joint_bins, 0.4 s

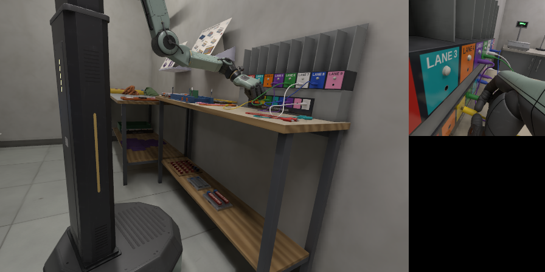R joints 11 13 75 -51 -66 112, 631 -264 898, 46 -24 -86, -22 -96 15, 0, tips 22 42 129, 25 66 131, 8 54 77, -13 52 68. Torso joints 791. Base. Camera -310 -827 934, 69 69 -23, 72 -69 7

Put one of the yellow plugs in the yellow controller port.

128 131 125 128 128 128 1 130 139 121 130 118 120 128 128 129 128 127 129 128 128 128 128
